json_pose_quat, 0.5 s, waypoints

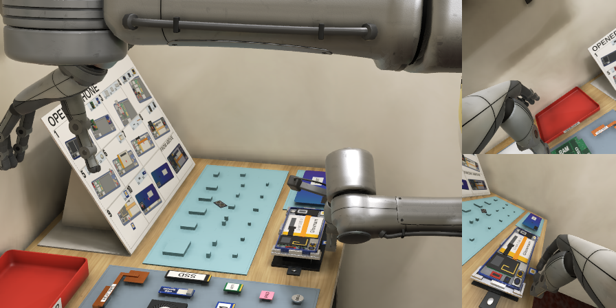R 308 -342 37, 15 -7 -99, -12 -99 5, 0, tips 18 39 123, 19 62 124, 7 48 74, -11 44 66. L 673 -25 310, 0 0 -100, -100 0 0, 104, tips 9 10 133, 25 -112 135, 6 -113 135, -11 -113 131. Base. Camera 195 876 736, 22 -89 -39, -97 -23 -2
{"right": {"position": [0.308, -0.342, 0.037], "rotation": [0.032, 0.995, -0.059, 0.079], "gripper": 0.000, "thumb": [0.018, 0.039, 0.123], "index": [0.019, 0.062, 0.124], "middle": [0.007, 0.048, 0.074], "ring": [-0.011, 0.044, 0.066]}, "left": {"position": [0.673, -0.025, 0.310], "rotation": [0.000, 0.707, -0.707, -0.001], "gripper": 0.104, "thumb": [0.009, 0.010, 0.133], "index": [0.025, -0.112, 0.135], "middle": [0.006, -0.113, 0.135], "ring": [-0.011, -0.113, 0.131]}, "base": [0.000, 0.000, 0.000]}

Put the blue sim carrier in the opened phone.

{"right": {"position": [0.312, -0.342, 0.037], "rotation": [0.023, 0.995, -0.064, 0.076], "thumb": [0.018, 0.043, 0.122], "index": [0.019, 0.059, 0.123]}, "left": {"rotation": [0.000, 0.707, -0.707, -0.002]}}
